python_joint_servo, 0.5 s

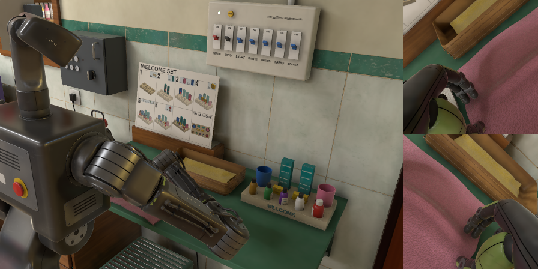R joints 38 39 -58 127 23 -87 62, 417 -108 889, 0 5 -100, 99 11 0, 34, tips 15 22 124, 24 71 125, 6 71 125, -10 40 66, -21 39 60. L joints 69 43 -94 125 30 -75 85, 426 100 887, 0 -5 -100, -99 10 -1, 34, tips 15 -23 124, 24 -71 125, 6 -72 126, -10 -40 66, -22 -39 60. Torso joints 447. Base. Camera -416 -701 1559, 79 48 -39, 53 -85 4
right.servo_j([0.667, 0.686, -1.018, 2.217, 0.403, -1.522, 1.081])
right.gripper.move(0.034)
right.move_thumb(0.015, 0.022, 0.124)
right.move_index(0.024, 0.071, 0.125)
right.move_middle(0.006, 0.071, 0.125)
right.move_ring(-0.010, 0.040, 0.066)
right.move_little(-0.021, 0.039, 0.060)
left.servo_j([1.208, 0.756, -1.634, 2.181, 0.523, -1.317, 1.484])
left.gripper.move(0.034)
left.move_thumb(0.015, -0.023, 0.124)
left.move_index(0.024, -0.071, 0.125)
left.move_middle(0.006, -0.072, 0.126)
left.move_ring(-0.010, -0.040, 0.066)
left.move_little(-0.022, -0.039, 0.060)
torso.move(0.447)
base.move(0.000, 0.000, 0.000)

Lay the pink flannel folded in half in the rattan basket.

right.servo_j([0.648, 0.686, -1.028, 2.210, 0.379, -1.504, 1.085])
right.move_thumb(0.015, 0.022, 0.125)
right.move_index(0.024, 0.071, 0.126)
left.servo_j([1.190, 0.752, -1.641, 2.181, 0.497, -1.315, 1.494])
left.move_little(-0.021, -0.039, 0.059)
